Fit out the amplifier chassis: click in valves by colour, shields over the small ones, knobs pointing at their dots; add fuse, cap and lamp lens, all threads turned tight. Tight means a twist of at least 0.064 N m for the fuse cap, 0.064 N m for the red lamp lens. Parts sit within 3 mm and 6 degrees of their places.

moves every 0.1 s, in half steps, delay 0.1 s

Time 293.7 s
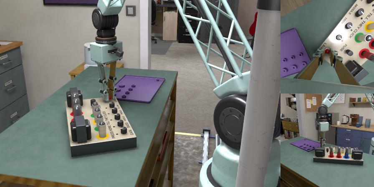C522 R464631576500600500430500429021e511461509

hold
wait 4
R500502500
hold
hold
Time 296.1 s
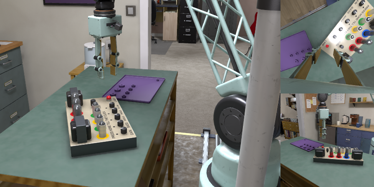C522 R464604576499600500429500429060e519450497

hold
hold
hold
hold
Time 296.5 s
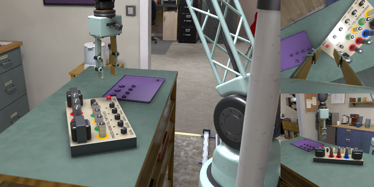C522 R464604576500600500429500429060e519450497

hold
hold
hold
hold
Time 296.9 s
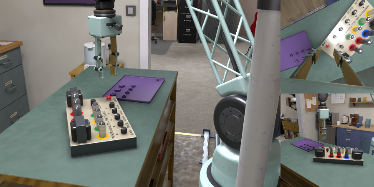C522 R464604576500600500429500429060e519450497

done
